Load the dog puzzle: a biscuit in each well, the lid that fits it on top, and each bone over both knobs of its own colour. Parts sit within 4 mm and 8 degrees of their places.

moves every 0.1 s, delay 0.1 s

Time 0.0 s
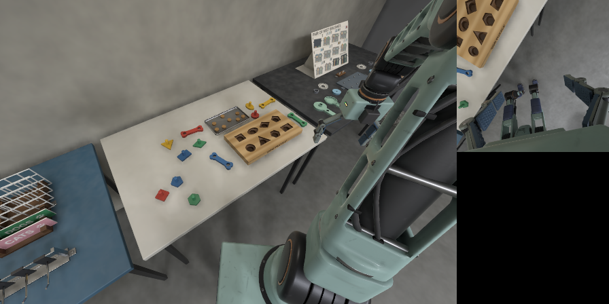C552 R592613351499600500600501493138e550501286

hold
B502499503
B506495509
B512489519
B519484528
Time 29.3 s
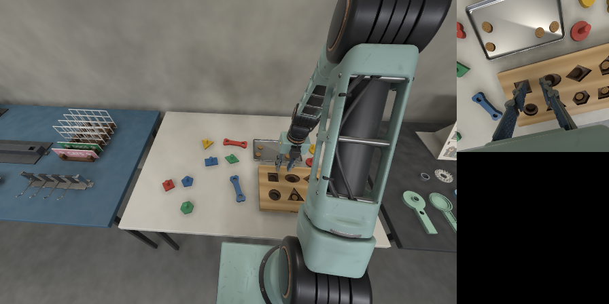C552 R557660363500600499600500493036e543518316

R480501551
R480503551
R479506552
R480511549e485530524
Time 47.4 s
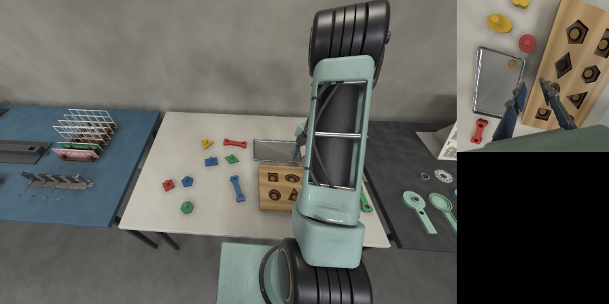C552 R578662371500600499545499410036e543527324

R513512534501516499500
R509514525501512500500
R506514514501508500500
R503508505501504500500
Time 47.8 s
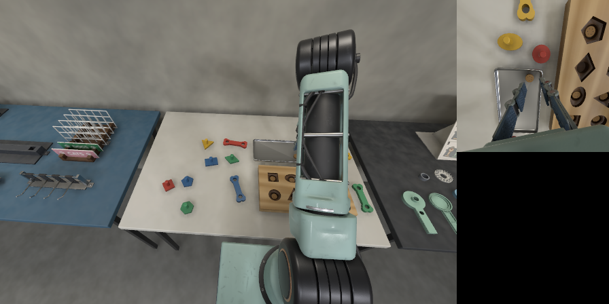C552 R583667385500600499523499403036e544539333

hold
hold
R500500500
R500502500500500500497
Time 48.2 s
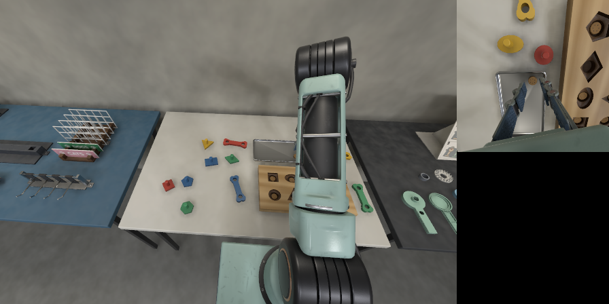C552 R584669386500600500519500402036e544541334

R500509500
R500516500
R500517500
R500512500
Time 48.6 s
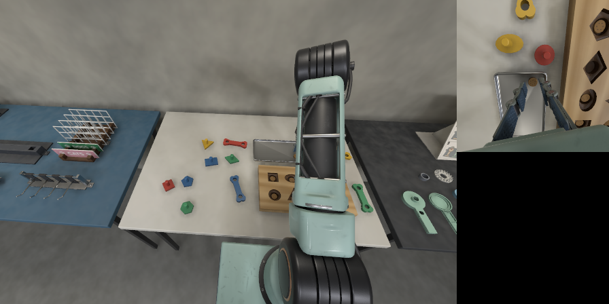C552 R584673386500600500519500402033e545544335

R500506500
hold
hold
R500499500500500500489
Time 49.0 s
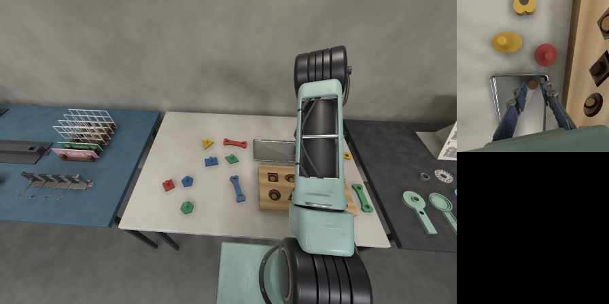C552 R584676386500600500519500402033e546546336

hold
hold
hold
hold
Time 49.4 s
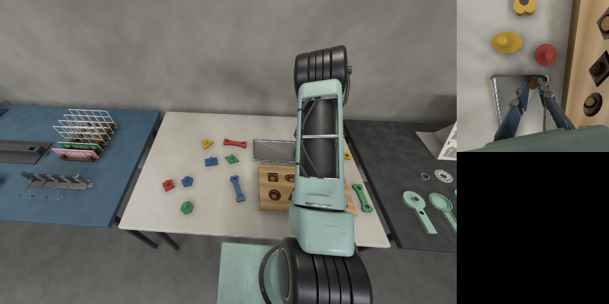C552 R584676386500600500519500402023e545546336

hold
R500489500
R501477498500499500500
R504468485500493500500
R507468469500487500500e500465478
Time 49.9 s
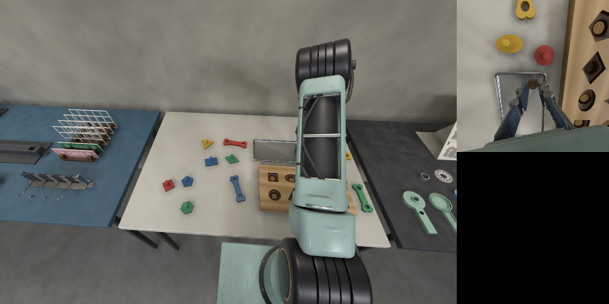C552 R585668384500600500524500403023e545539332

R509475456500484500500
R510487449499484500500
R512498445499483500500
R512505447499484500500
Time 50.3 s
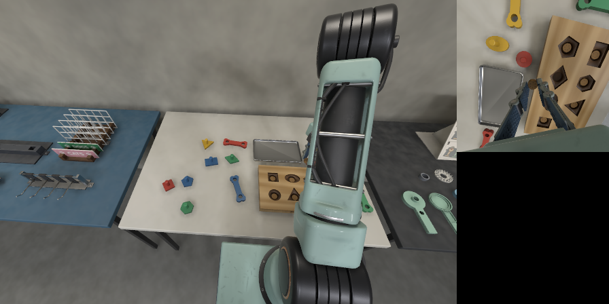C552 R589661363500600501546500411023e549525321

R508512459499487500500
R505518474499490500500
R503520487
R501517496
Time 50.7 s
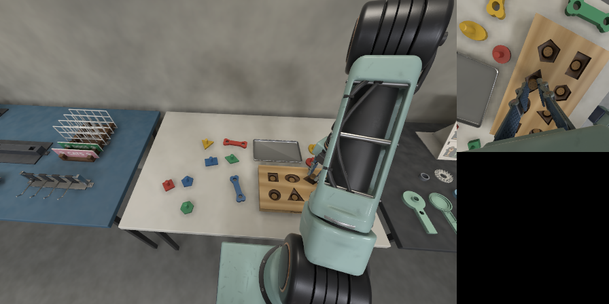C552 R592667351500600500559500419023e555523318

R500510500
hold
R500500500500500500500
hold
R500500500500500500510
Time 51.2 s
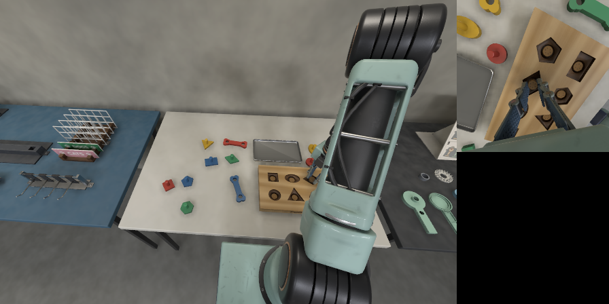C552 R592670350500600500559500419023e557526320

hold
hold
hold
hold
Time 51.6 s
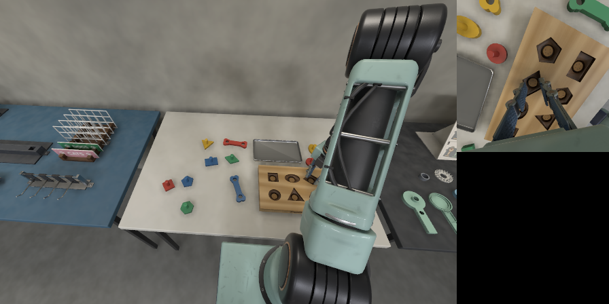C552 R592670350500600500559500419033e557526320

hold
R499490501500499500500
R495481503500496500500
R481478509500490500500
R466482516500485500519
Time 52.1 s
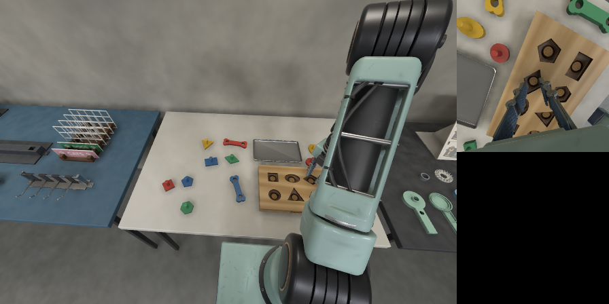C552 R590665351500600500562500422033e553521317

R457486520499482500500
R456490521499482500500
R455492523500481500500
R455494522500482501500
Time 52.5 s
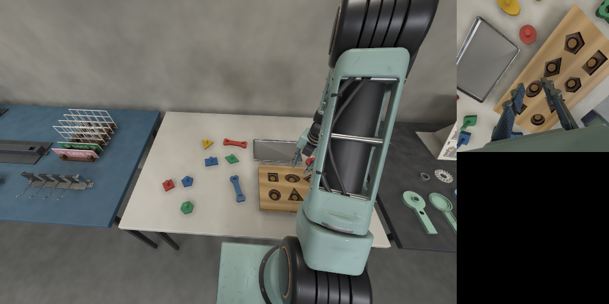C552 R574660359500600500579499438050e545519316

R455496522500482501500
R453497522500481500500
R453497522500481500500
R454497522500482501500
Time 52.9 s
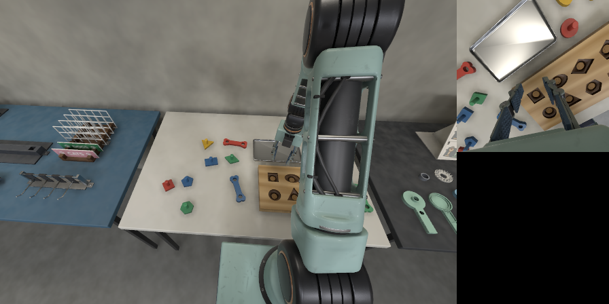C552 R552657369501600499594499466052e533519317

R455498522500482501500
R455499522500482500500
R453499522500481500500
R453500522501481501500
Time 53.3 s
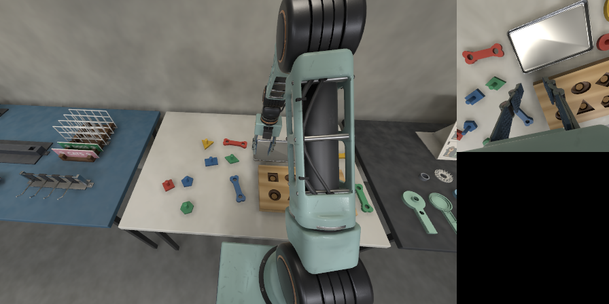C552 R532656379501600499600499493052e526523320

R454501522501481501500
R454501522500482500500
R454501522500482500500
R454502522500481500500
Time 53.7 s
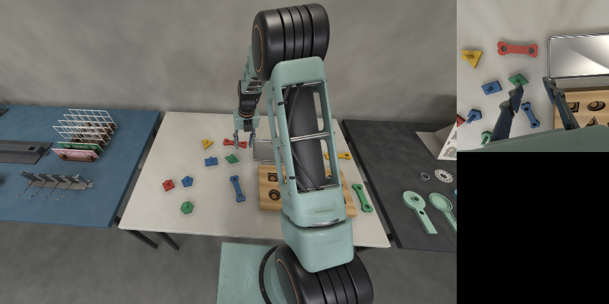C552 R515656387500600499599500517052e520527323

R455503522501481501500
R454504521501482501500
R455505521500482500500
R454506522500482500500
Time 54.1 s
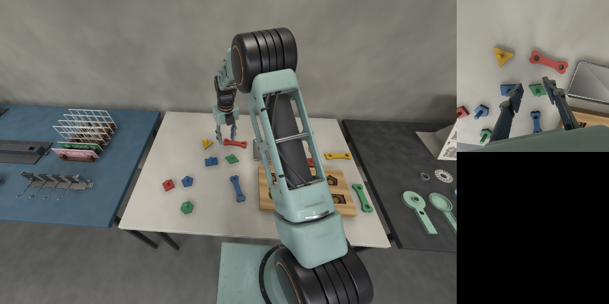C552 R495657397500600500590500544052e513536328

R456509521501482500500
R457511520501482501500
R468514515501486501500
R480514510501490501500
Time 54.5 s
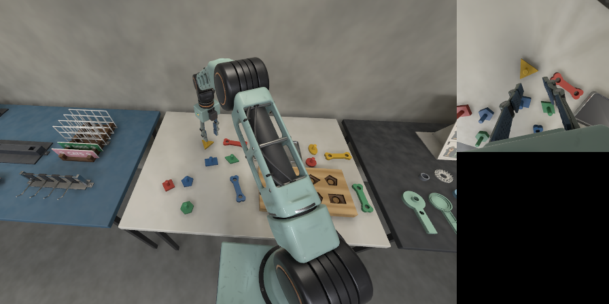C552 R474662406500600499573500568052e504555334

R492508505501495500500
R497502501
R499500500
R500500500500500501500
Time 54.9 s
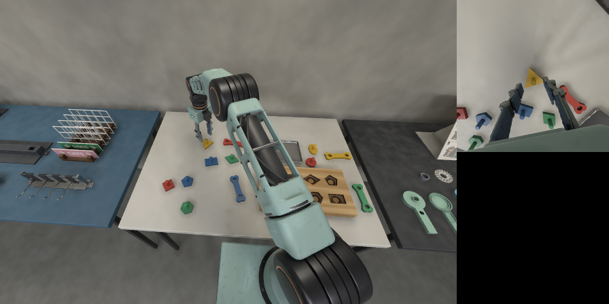C552 R471665408501600500568499573052e503558335

hold
hold
R502514500500500500476
R503527500
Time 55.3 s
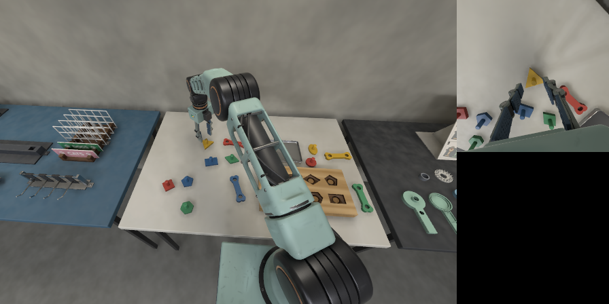C552 R471665408500600500568500573052e503558335

R502528500
R501519500
R500509500
hold
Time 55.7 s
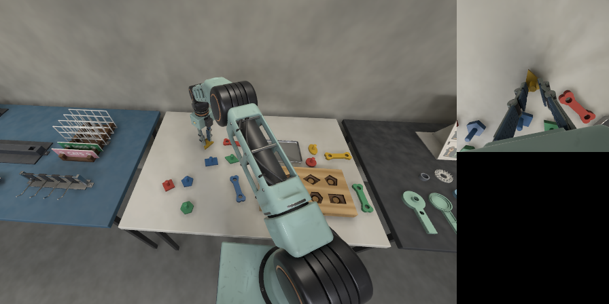C552 R471675408500600500568500573028e503564337

R500500500
R500500499500500500485
R500500500
hold
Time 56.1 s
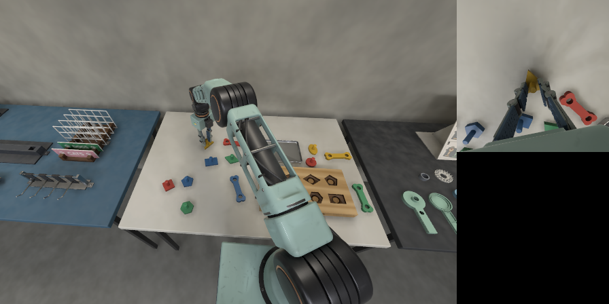C552 R471675408500600500568500573028e503564337

hold
hold
hold
R502490498500502500500
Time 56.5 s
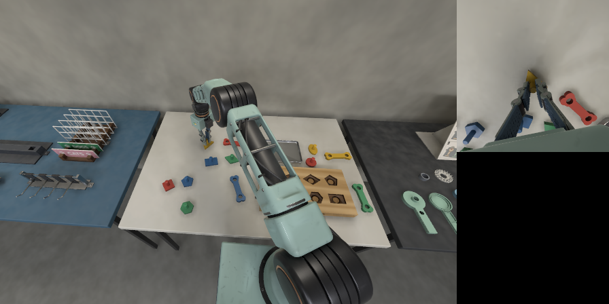C552 R471675408500600500568500573015e503565337

R507480495500503500500
R519473486500506500500e506460488
R532474475500510500500
R540477469500512500500
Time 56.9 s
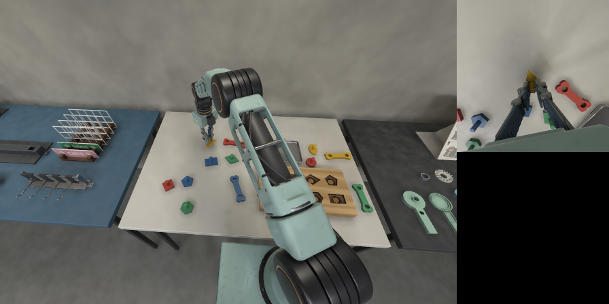C552 R479666402500600501575500566015e506548332

R543483467499511500500
R544488466499511500500
R544490465499512499500
R544492465499512499500
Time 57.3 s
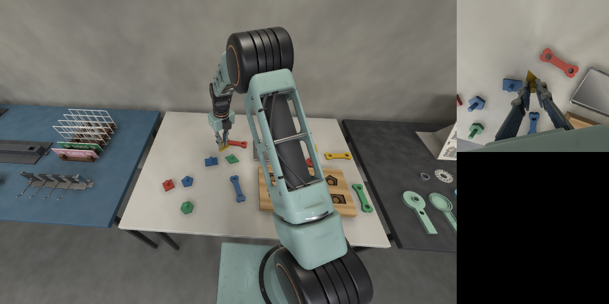C552 R495660389500600501584500555015e512534326

R545494465499512500500
R546495464499511500500
R544495465499511500500
R543497466499511499500
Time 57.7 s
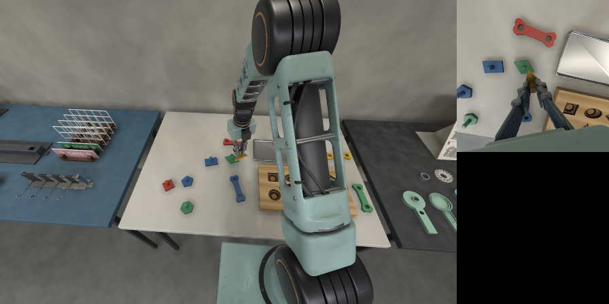C552 R515658374500600501592500539015e521522318

R544498466499511499500
R544499465499511500500
R545499464499512500500
R545500464499512500500
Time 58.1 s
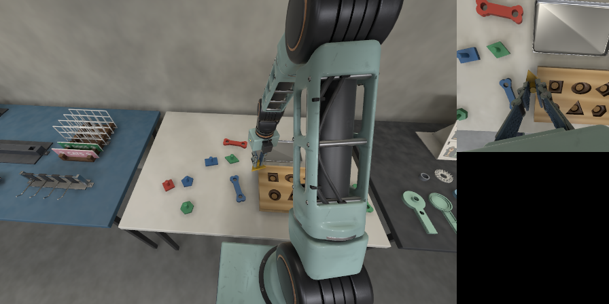C552 R534657359500600501597500523015e530514311

R544501465499511499500
R544503466499511499500
R545505465499511500500
R544508465500511500500
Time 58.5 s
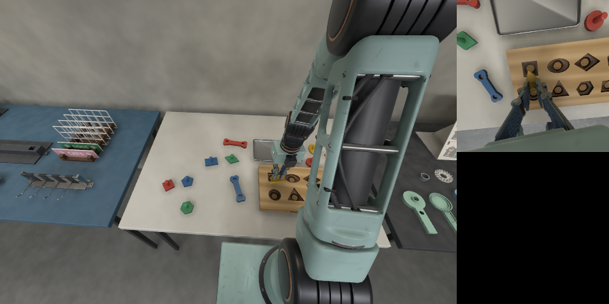C552 R555658342500600500600500504015e543510305

R542511467500511500500
R530513476499509499500
R519514485499506499500
R509510492
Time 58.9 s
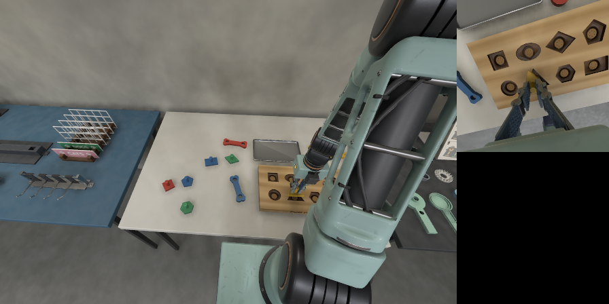C552 R568663332500600500600500492015e551511304

R503503497500501500500
R500500500
hold
hold
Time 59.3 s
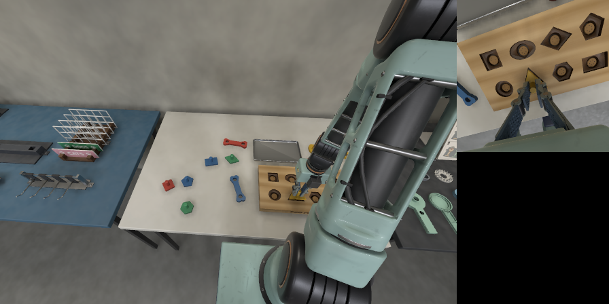C552 R570664331500600500599500490015e554512305

hold
R500504501
R500509501
R500513501
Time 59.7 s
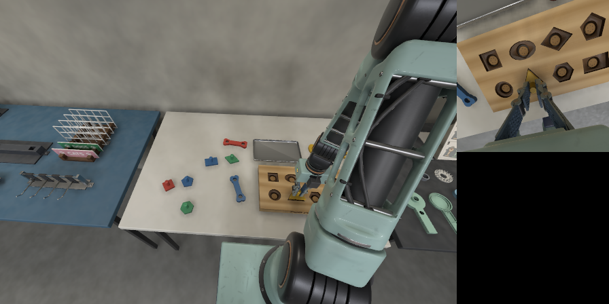C552 R570666331500600500599500490015e555513306

R500513500
R499508500
hold
hold
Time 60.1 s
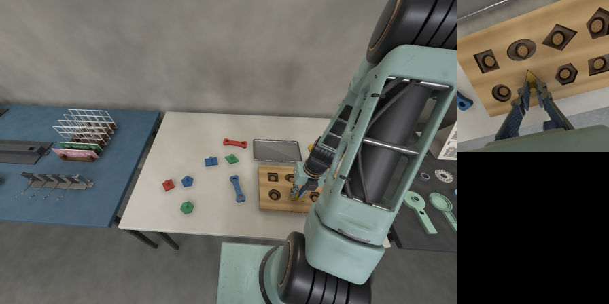C552 R569670331500600500599500490015e556516309

hold
R500500500500500500513
hold
hold
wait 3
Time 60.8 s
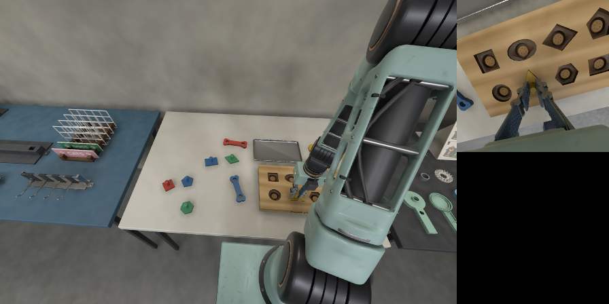C552 R569670331500600500599500490028e556516309

hold
hold
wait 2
R501487500
R500473500
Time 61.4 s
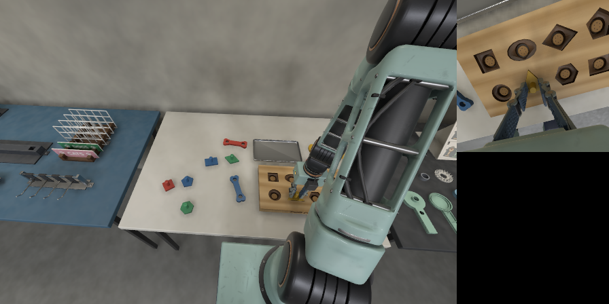C552 R569668331500600500599500490029e555514307

R498459500
R492453500500499500524
R474463500500498500500
R455479500499496500500
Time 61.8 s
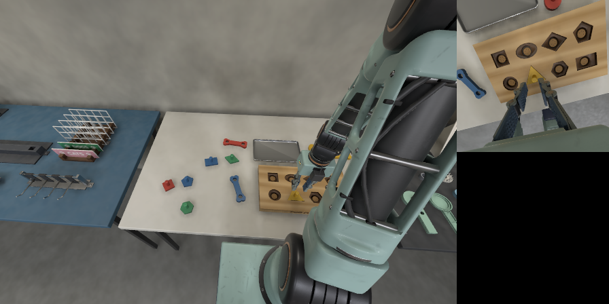C552 R567652331500600501600500491035e548506296

R445491499499495500500
R443496499500494500500
R442499498500494500500
R443501497500495501500
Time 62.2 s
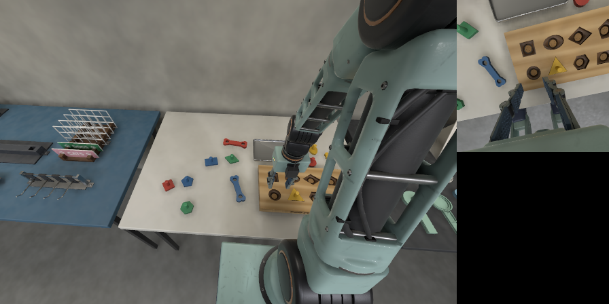C552 R540648331501600500600499500053e534501288

R444503497500495501500
R443503497500494501500
R442504497500494501500
R444505495500495501500
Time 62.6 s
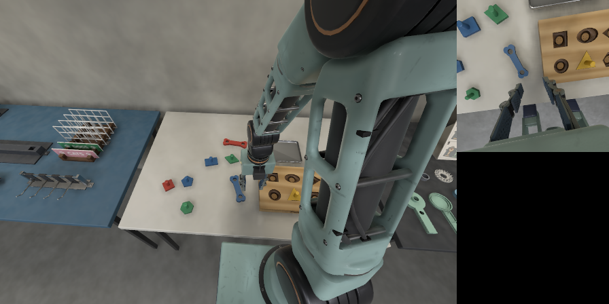C552 R516649329501600500600499508053e524502288

R445507494500495501500
R444507495500495501500
R445508494500495501500
R444509494500494501500
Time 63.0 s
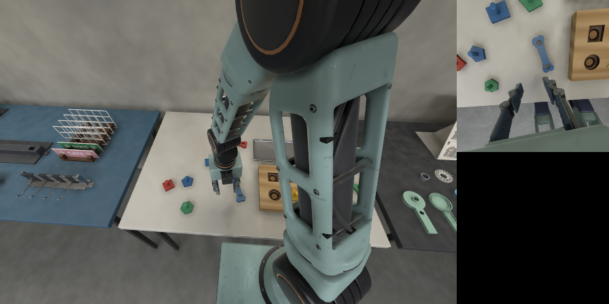C552 R492652326501600500599499515053e512505290

R446511493500494501500e468512503
R445513492500495501500e466515502
R446516492500495501500e466517503
R451517493500495501500e469518504
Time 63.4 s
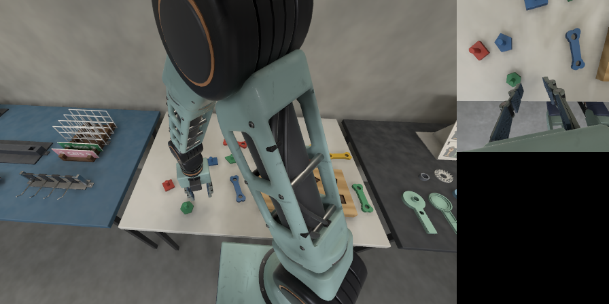C552 R468658323501600500597499523053e497512291

R462518494500496501500e474518505
R476518496500497501500e481515505
R490511498
hold
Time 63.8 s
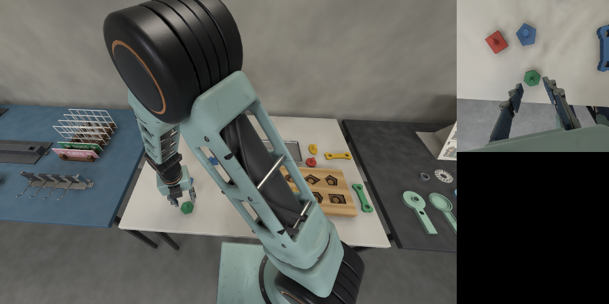C552 R457665321501600500596499528053e489517292

hold
hold
R501514500500500501476
R502527500
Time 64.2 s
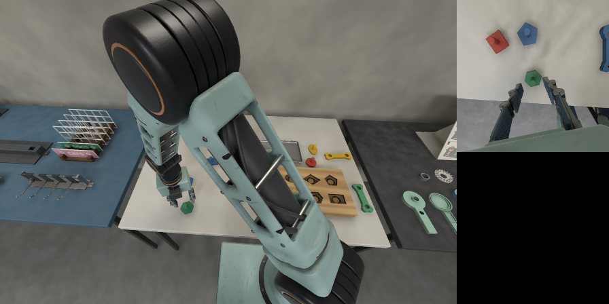C552 R456667321500600500596500528051e487519294

R501527500
R500517500500499500500
R500509499
hold
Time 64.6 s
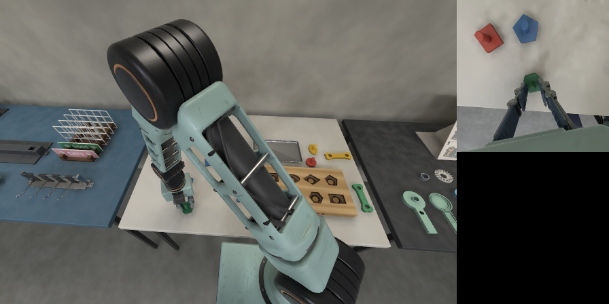C552 R457675321500600500596500528029e483525298

hold
R500500500500500500484
hold
hold
hold
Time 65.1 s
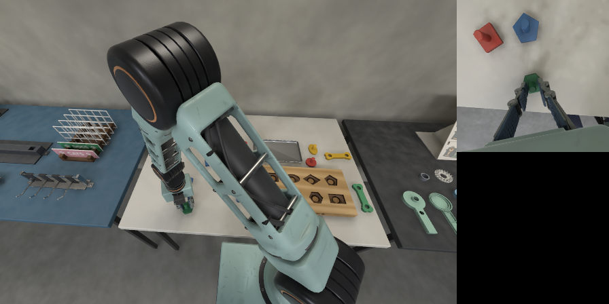C552 R457675321500600500596500528017e483525298

hold
hold
R504491501500501500500
R510481502
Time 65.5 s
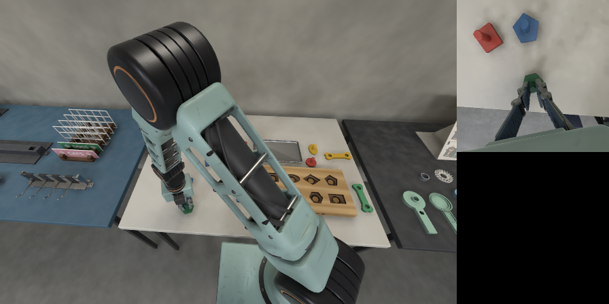C552 R458674321500600500596500528015e484524297

R526476505500502500500
R541478508500504500500
R550481510500504500500
R552484509500504500500
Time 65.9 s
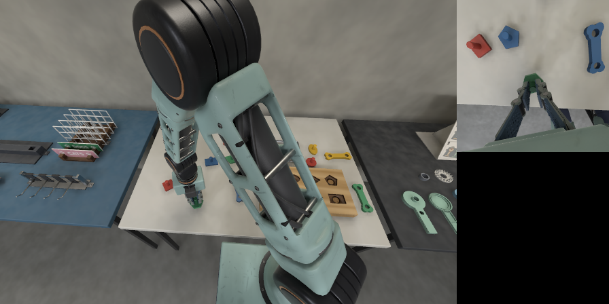C552 R470666324500600500597500524015e493517296

R553486508500504499500
R555487508500504499500
R554489507499504499500
R554490507499504499500
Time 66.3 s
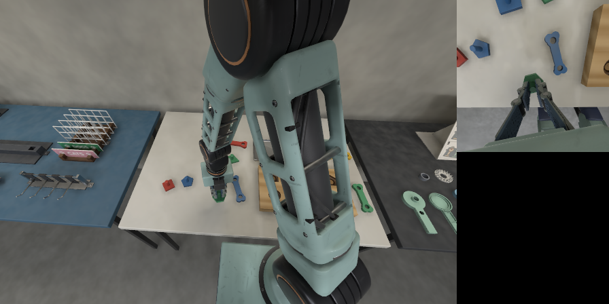C552 R497659328500600500598501518015e513508297

R554491506500504499500
R555492505500504499500
R556493504500504499500
R556493504500504499500
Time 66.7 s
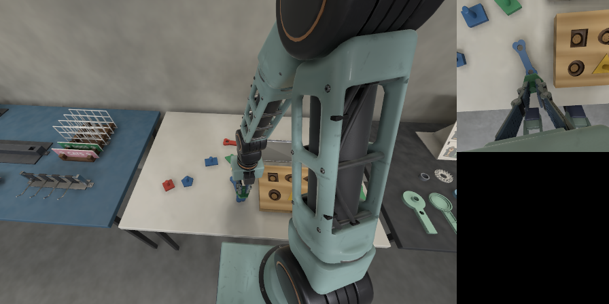C552 R520655330500600500599500512015e527505296

R555494503500504499500
R555495502500504499500
R557497502500504499500
R555498501500503499500
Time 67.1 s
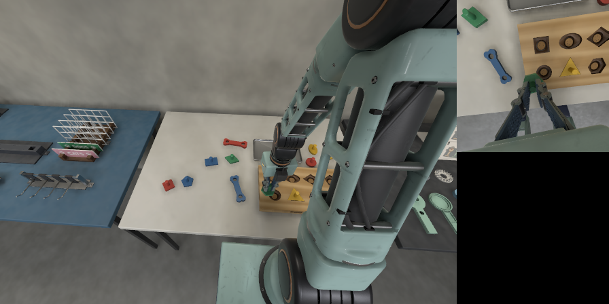C552 R542653331499600500600501506015e537504294

R556500500500504499500
R555501500500504499500
R556504499500504499500
R554507498500504499500
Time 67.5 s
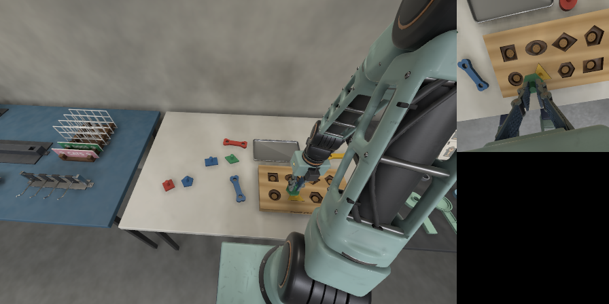C552 R569654331499600500600501500015e552505294

R554513497500504499500
R549518497500504499500
R534522498
R519522499500502499500
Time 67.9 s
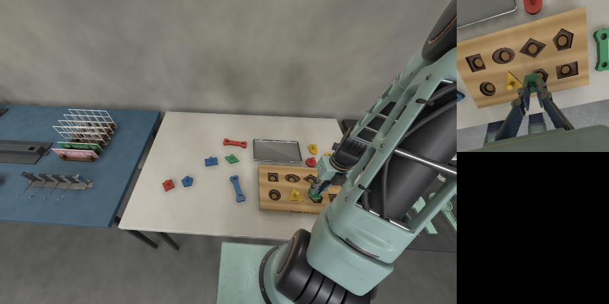C552 R589661329499600500600501495015e566512299

R507514500
hold
hold
hold
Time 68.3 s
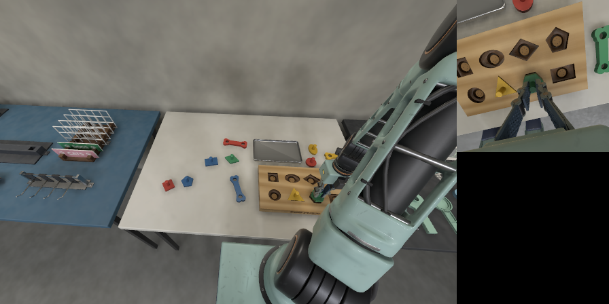C552 R591665329500600500600500494015e568515301

hold
hold
R500504499
R500508499
R500511500
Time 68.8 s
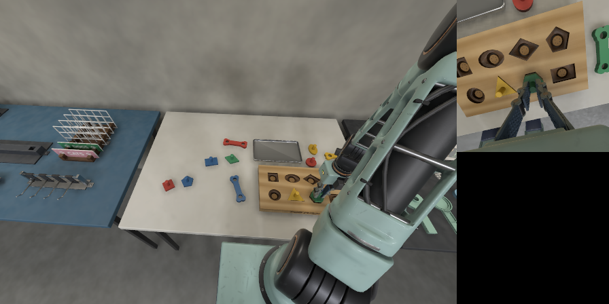C552 R591666329500600500600500494015e569516302

R500511501
R500507500
hold
hold
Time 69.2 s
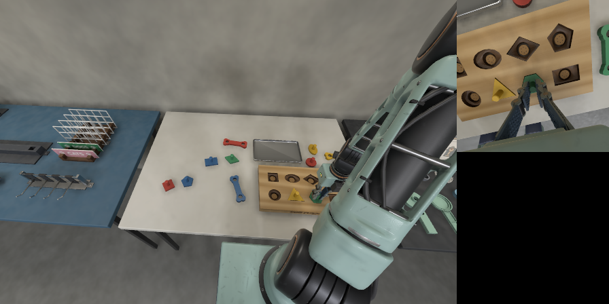C552 R591669329500600500600500494015e571518304

R500500500500500500513
hold
hold
hold
